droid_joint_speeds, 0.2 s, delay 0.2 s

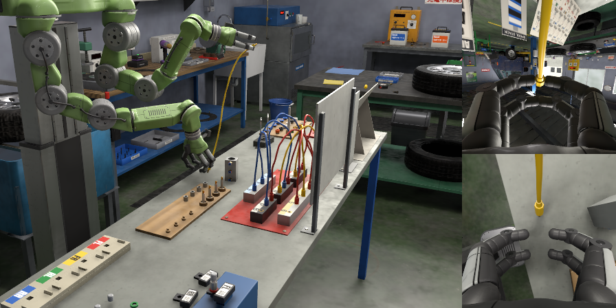R joints -44 3 51 39 39 -98 85, 429 199 25, 4 25 -97, 98 -18 -1, 27, tips 18 -21 131, 18 22 131, -18 22 130, -18 -22 130. L joints 11 -21 84 86 -2 -93 -46, 553 420 496, 72 65 -26, -67 74 0, 9, tips 18 13 130, 18 -12 130, -18 -5 129, -18 6 129. Torso joints 800. Base. Camera 1338 -1328 720, -43 84 -34, 89 45 1

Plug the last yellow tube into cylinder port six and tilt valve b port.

[-0.03, 0.18, -0.12, -0.11, -0.04, 0.08, -0.01, 0.78, 0.000, 0.000, 0.000, 0.000, 0.000, 0.000, 0.000, 0.000, 0.000, 0.000, 0.000, 0.000, -0.02, 0.00, 0.00, 0.00, -0.01, -0.01, 0.01, 1.00, 0.000, 0.000, 0.000, 0.000, 0.000, 0.000, 0.000, 0.000, 0.000, 0.000, 0.000, 0.000, 0.000, 0.000, 0.000, 0.00]
